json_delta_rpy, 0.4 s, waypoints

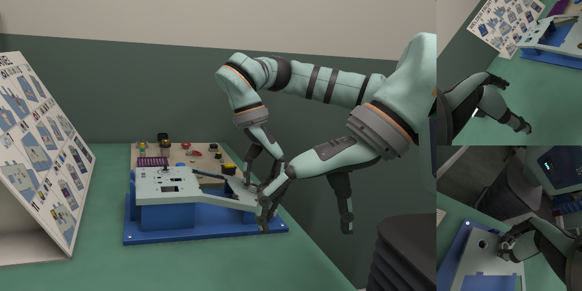R 497 -107 47, 28 3 -96, -90 37 -25, 16, tips 13 24 105, 21 51 106, 6 53 106. L 503 133 103, 0 0 -100, -99 15 0, 81, tips 13 10 103, 17 -88 105, 3 -88 105. Base. Camera 661 447 294, -15 -94 -29, -99 13 7

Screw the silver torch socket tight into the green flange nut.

{"right": {"position": {"x": 0.1, "y": 0.1, "z": -0.4}, "rotation": {"roll": 0.0, "pitch": 0.0, "yaw": -0.5}, "grip": 0.00, "thumb": {"thumb_x": 0.9, "thumb_y": 12.7, "thumb_z": -3.0}, "index": {"index_x": -1.7, "index_y": -4.8, "index_z": -1.6}, "middle": {"middle_x": -0.4, "middle_y": -4.8, "middle_z": -2.1}}, "left": {"position": {"x": -0.2, "y": -0.2, "z": 0.1}, "thumb": {"thumb_x": -0.2, "thumb_y": 0.8, "thumb_z": -0.1}, "index": {"index_x": 0.0, "index_y": 0.0, "index_z": 0.1}, "middle": {"middle_x": 0.1, "middle_y": -0.1, "middle_z": -0.1}}}
